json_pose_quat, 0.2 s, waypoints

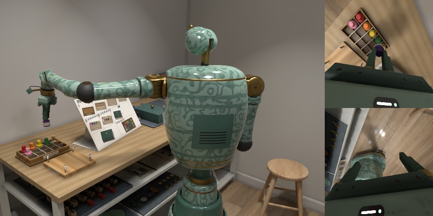R 351 -216 691, 0 0 -100, 0 -100 0, 110. L 183 791 1027, 2 16 -99, 99 -12 0, 17. Base. Camera -1296 355 1573, 94 -11 -32, -11 -99 2
{"right": {"position": [0.351, -0.216, 0.691], "rotation": [0.000, 1.000, 0.000, -0.002], "gripper": 0.110}, "left": {"position": [0.183, 0.791, 1.027], "rotation": [0.052, -0.746, -0.661, -0.059], "gripper": 0.017}, "base": [0.000, 0.000, 0.000]}

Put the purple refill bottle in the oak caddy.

{"right": {"rotation": [0.000, 1.000, 0.000, 0.000]}, "left": {"position": [0.104, 0.827, 0.995], "rotation": [0.072, -0.709, -0.698, -0.068], "gripper": 0.000}}
